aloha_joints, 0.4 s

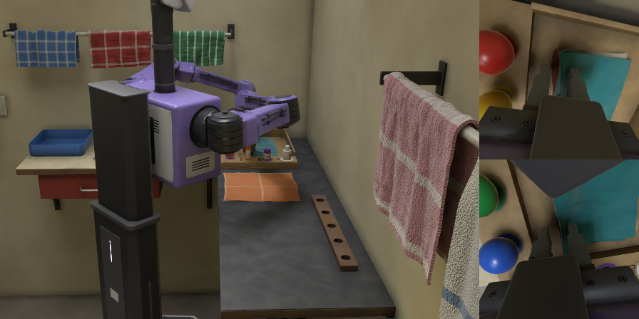R joints 92 -3 80 69 -70 -82 47, 535 130 44, 20 15 -97, 76 -65 6, 26. L joints 106 31 54 70 -59 -78 107, 655 269 44, 19 15 -97, 76 -65 5, 26. Torso joints 675. Base. Camera -893 -1309 735, 65 68 -34, 72 -69 1
[1.853, 0.541, 0.947, 1.217, -1.030, -1.355, 1.870, 0.28, 1.605, -0.044, 1.392, 1.206, -1.214, -1.431, 0.821, 0.28, 0.675, 0.000, 0.000, 0.000]

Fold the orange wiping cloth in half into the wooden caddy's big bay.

[1.862, 0.546, 0.937, 1.232, -1.027, -1.366, 1.877, 0.28, 1.601, -0.044, 1.397, 1.213, -1.212, -1.427, 0.826, 0.28, 0.675, 0.000, 0.000, 0.000]
